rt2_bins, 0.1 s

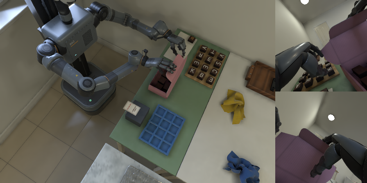R 658 180 196, 86 16 -49, 48 8 87, 96, tips 17 -13 122, 29 107 123, 6 107 125, -18 107 121. L 642 374 147, 65 -15 -74, -76 -10 -65, 28, tips 17 -15 124, 26 -77 125, 6 -44 75, -13 -41 67. Base. Camera 847 -447 1197, -22 36 -91, 79 61 5

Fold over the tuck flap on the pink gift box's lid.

0 126 128 123 128 130 127 0 128 128 128 128 128 128 128 128 128 128 128 128 133 137 133 118 128 139 179 128 128 128 128 128 128 128 128 128 128 128 128 128 128 128
